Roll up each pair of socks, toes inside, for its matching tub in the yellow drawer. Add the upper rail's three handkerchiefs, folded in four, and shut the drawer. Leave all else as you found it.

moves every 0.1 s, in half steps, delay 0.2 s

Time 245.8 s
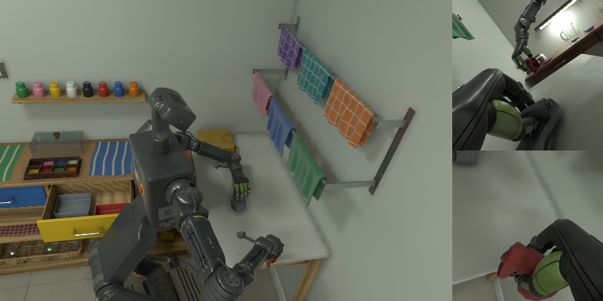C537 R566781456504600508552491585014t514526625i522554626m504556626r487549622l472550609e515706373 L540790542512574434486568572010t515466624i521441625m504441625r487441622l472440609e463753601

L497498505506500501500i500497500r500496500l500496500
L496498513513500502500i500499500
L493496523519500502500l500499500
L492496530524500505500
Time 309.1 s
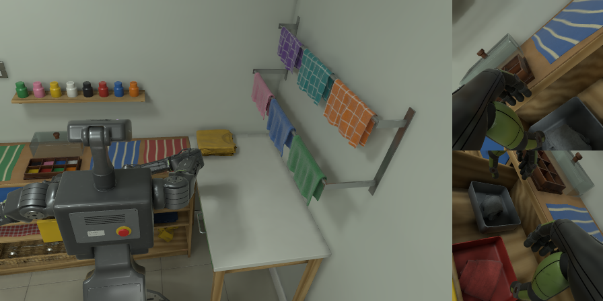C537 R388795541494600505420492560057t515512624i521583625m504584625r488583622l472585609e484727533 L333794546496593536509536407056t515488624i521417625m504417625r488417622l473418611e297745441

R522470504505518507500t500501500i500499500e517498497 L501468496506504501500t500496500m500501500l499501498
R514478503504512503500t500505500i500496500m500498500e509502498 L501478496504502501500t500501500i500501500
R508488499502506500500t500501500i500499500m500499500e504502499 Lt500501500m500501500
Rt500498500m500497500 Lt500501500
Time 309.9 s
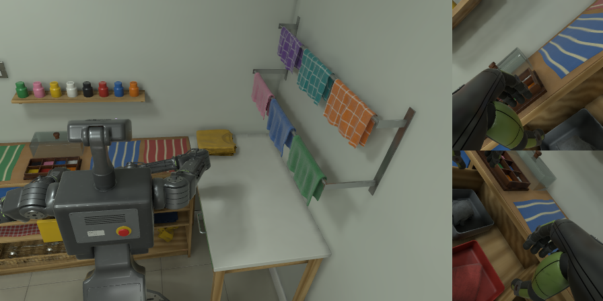C537 R394785544489599513434483573050t515515624i521579625m504580625r488581622l472582609e490727532 L333784544497591541506541409051t515486624i521421625m504420626r488420622l472418609e294739439

R513456508505504505500t500501500r500497500l500498500 L504458499508502501500r500502500l500502500
R520430514509508508500t500505500i500497500m500499500 L506436499512502500500t500495500i500503500m500502500
R525412519511510508500t500503500m500497500r500497500l500498500e528458503 L508420499516502501500t500497500m500503500r500503500l500503500
R527404521512510510500t500504500m500499500e528454501 L510412502518502501500t500496500m500502500
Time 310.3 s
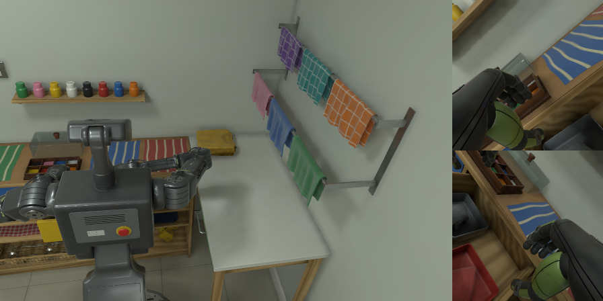C537 R395778545487598516436480574049t515515624i521579625m504579625r488579622l472580609e492725532 L333778545497590544505544411049t515485624i521422625m504421626r488421622l472419609e293738438

R527402521512510510500t500501500i500498500m500497500r500498500l500498500e527454499 L514412503518502501500t500501500i499500500r500503500l500502500
R529402522511510508500t500503500m500499500 L515412505518502501500t500496500i500502500m500501500
R529404522511510508500t500501500i500498500m500497500r500498500l500498500 L515412505516502501500t500498500m500503500r500502500l500502500
R529404522511510508500t500503500m500499500 L517410505516502501500t500496500m500502500
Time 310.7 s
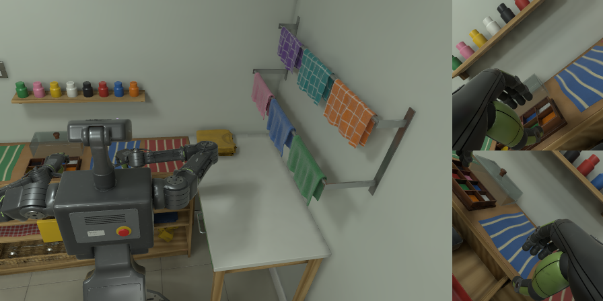C537 R400758551482595525444469577042t515519624i521575625m504576625r488576622l472578609e498716532 L335759546497583556504556417043t515482625i521424625m504424626r488424622l472422609e291732437

R529404522511510508500t500501500i500498500m500497500r500498500l500498500e520452493 L517410507518502499500t499500500r499502500l500502500
R527404521513510508500t500504500m500499500e522452492 L519410508518502499500t500495499i500502500m500501500e497490518
R529404522513510506500t500499500i500501500m500501500l500498500e522456490 L521410508518502501500t500499500i500501500r500501500
R528402524511508506500t500504499i500498500m500499500e523456488 L521408508518502501500t500501500i500501500m500501500l500501500
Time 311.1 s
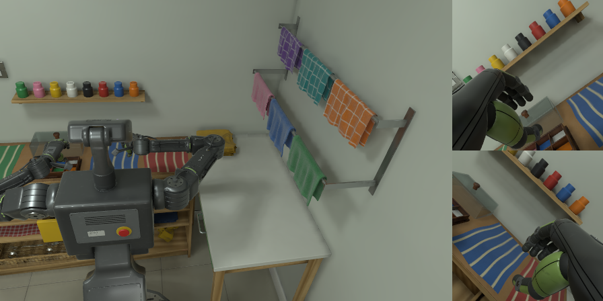C537 R406737556478591535452459578038t515521624i521573625m504574625r488574622l472576609e504706531 L339740548498575566503566425038t515479625i521426625m504426625r487426622l472424609e290730440

R528406524509508506500t499499500i500499500e521460488 L523412508518504499500t500502500m500501500
R529404522511508506500e517462487 L523408510518504499500
R529404522511508506500e519460485 L523406510518502499500
R528406524511506506500t500499500 L524408511518502501500
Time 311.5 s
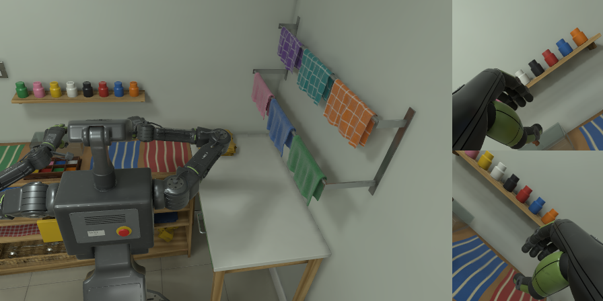C537 R411716562477587544459451577035t515523624i521572625m504573625r488574622l472575609e509697528 L343720550499566576501576434036t515479624i521427625m504427625r488427622l472425609e290729445

R530404524511506506500 L526408511518504501500
R530404524511508504500 L528410513518504499500
R528404524511508504500 L530408516518502499500
R528406524509506506500 L532408516518502499500
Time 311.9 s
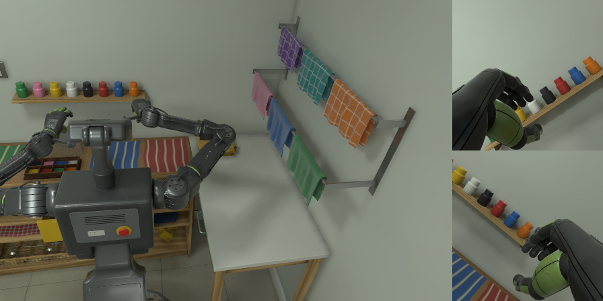C537 R417695568475582552466443574036t515521624i521572625m504572625r488574622l472575609e513689525 L348700553501555584499584445036t515479624i521427625m504427625r488427622l472425609e292729457

R530406524509506506500e505466487 L533408518518504499500e525482572
R531406522511508504500e503466486 L537408519520504500500e530478571
R529406522511508504500e498470489 L539408519520502500500e535476574
R529408522509506504500e495474493 L539408521518502499500
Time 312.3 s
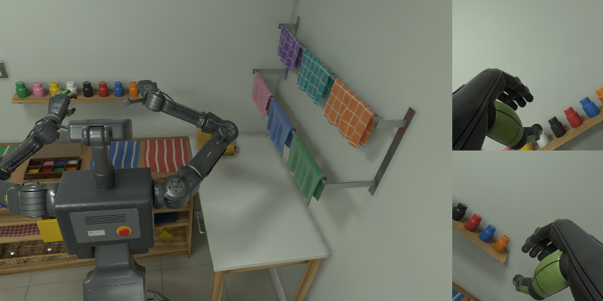C537 R423674574476577559471436572036t515521624i521572625m504572625r488574622l472575609e514682523 L355680558503543590499590457036t515479624i521427625m504427625r488427622l472425609e297727472

R528408524509506504500e493472493 L538410523518504499500
R528410524509506504500 L540412524521504498500
R527412521509506504500 L543412522521504498500
R527412521510506502500 L543412522518504499500
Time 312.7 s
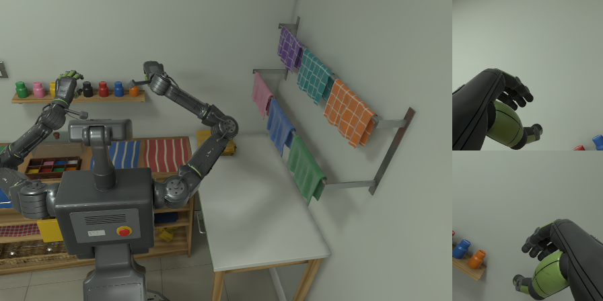C537 R430654580477572565477431568036t515521624i521572625m504572625r488574622l472575609e513676520 L363660563505530595498595470036t515479624i521427625m504427625r488427622l472425609e305721488

R527414521510504502500 L542414524518502499500
R525422519510504502500 L538420523518502499500
R521430516508504501500e485474493 L535430521516504499500e541466532
R516446513506504501500 L528446515513502498500
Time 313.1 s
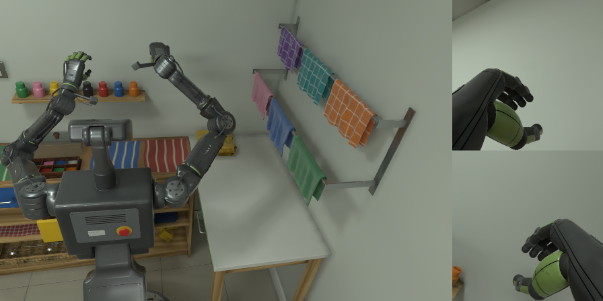C537 R436636586478567570480426565036t515521624i521572625m504572625r488574622l472575609e509670520 L373641569508517598499599483036t515479624i521427625m504427625r488427622l472425609e316713500

R511460508 L519462508509502498500
R504478501504502501500 L510478502
L500490498502500500500
hold
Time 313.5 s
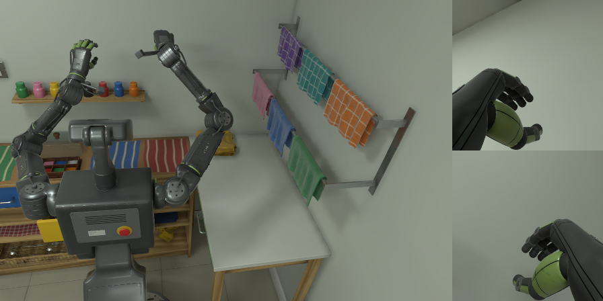C537 R439625589479565573482424563036t515521624i521572625m504572625r488574622l472575609e506665518 L379630573510509599499600491036t515479624i521427625m504427625r488427622l472425609e324707506

hold
L498500498
hold
L499500496
R497498495 L497500495
